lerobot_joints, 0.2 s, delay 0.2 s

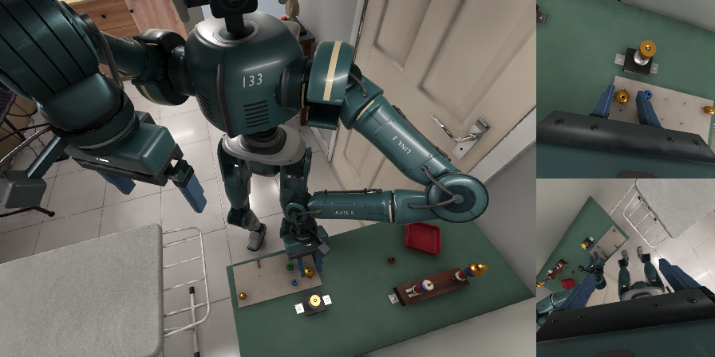R joints 136 5 -104 71 -44 97 -116, 416 24 1321, 0 0 -100, 0 -100 0, 110. L joints 74 54 -119 133 26 -85 -53, 350 252 896, 44 27 -86, 53 -85 1, 38. Torso joints 486. Base. Camera 538 243 1609, -52 -22 -82, -29 96 -8
{"right_j1.pos": 135.6, "right_j2.pos": 4.6, "right_j3.pos": -104.3, "right_j4.pos": 71.2, "right_j5.pos": -44.2, "right_j6.pos": 96.8, "right_j7.pos": -116.5, "right_grip.pos": 100, "left_j1.pos": 73.9, "left_j2.pos": 54.3, "left_j3.pos": -118.6, "left_j4.pos": 132.7, "left_j5.pos": 25.8, "left_j6.pos": -85.1, "left_j7.pos": -53.1, "left_grip.pos": 35, "t1.pos": 485.7, "forward.pos": 0.0, "left.pos": 0.0, "turn_left.pos": 0.0}

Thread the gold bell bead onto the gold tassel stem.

{"right_j1.pos": 135.6, "right_j2.pos": 4.6, "right_j3.pos": -104.3, "right_j4.pos": 71.2, "right_j5.pos": -44.2, "right_j6.pos": 96.7, "right_j7.pos": -116.5, "right_grip.pos": 100, "left_j1.pos": 73.6, "left_j2.pos": 54.4, "left_j3.pos": -118.8, "left_j4.pos": 132.6, "left_j5.pos": 25.4, "left_j6.pos": -84.7, "left_j7.pos": -53.2, "left_grip.pos": 35, "t1.pos": 485.7, "forward.pos": 0.0, "left.pos": 0.0, "turn_left.pos": 0.0}
